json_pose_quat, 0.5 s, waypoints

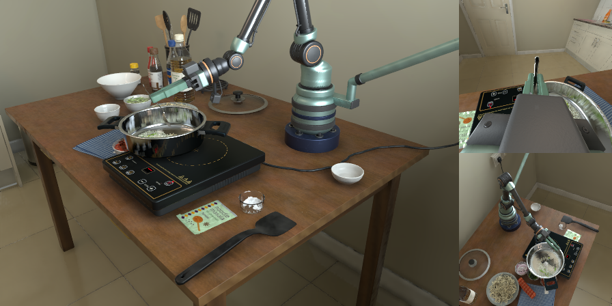R 473 -147 231, 91 -28 -30, -30 -95 -2, 7. Camera 948 721 556, -57 -69 -45, -76 65 -3
{"arm": {"position": [0.473, -0.147, 0.231], "rotation": [0.082, 0.795, -0.130, 0.586], "gripper": 0.007}}

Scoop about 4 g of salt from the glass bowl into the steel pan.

{"arm": {"position": [0.483, 0.001, 0.217], "rotation": [-0.011, 0.795, -0.014, 0.607], "gripper": 0.000}}
